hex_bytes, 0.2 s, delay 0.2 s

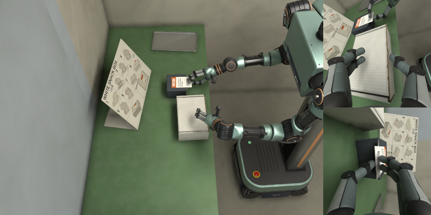R 80 1511 1173, -92 32 -22, -33 -95 1, 7, tips 0 -12 145, 12 12 147, -12 12 147. L 139 1470 927, -31 57 76, 89 45 2, 56, tips 0 37 145, 12 -35 146, -12 -36 147. Base. Camera 2368, -5 83 55, 100 6 0

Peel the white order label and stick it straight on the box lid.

800800800800800800FFF8008148008007ED8018007EE8018008008008008008008F7800800800800800800800800800800800800
